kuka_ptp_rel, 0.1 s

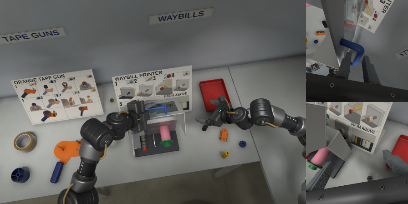R joints 63 51 -60 113 -60 -31 -75, 612 -255 257, 64 30 -71, 43 -90 0, 110. L joints 81 19 -51 79 -71 -3 23, 658 -2 424, 28 -76 -58, 75 -20 63, 25. Torso joints 876. Camera 300 134 1293, 40 -16 -90, -40 -92 -2

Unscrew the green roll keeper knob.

R: PTP_REL {A1 -0.13, A2 -0.01, A3 -0.02, A4 -0.08, A5 0.17, A6 -0.03, A7 -0.17}
L: PTP_REL {A1 0.54, A2 1.25, A3 0.03, A4 1.23, A5 -0.43, A6 0.90, A7 0.93}
SET_torso({t1 0.9})
